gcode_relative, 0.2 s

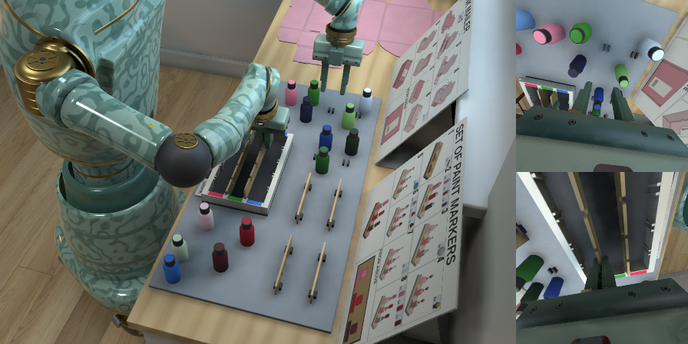R 465 -10 53, 1 20 -98, -100 1 0, 3. L 590 147 123, 0 -20 -98, 100 0 0, 36. Base. Camera 718 -927 983, -19 65 -74, 96 28 -1

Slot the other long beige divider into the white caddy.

T1 G91 G1 X-0.3 Y-1.2 Z-3.1 A0.1 B0.1 C0.5 S0.3
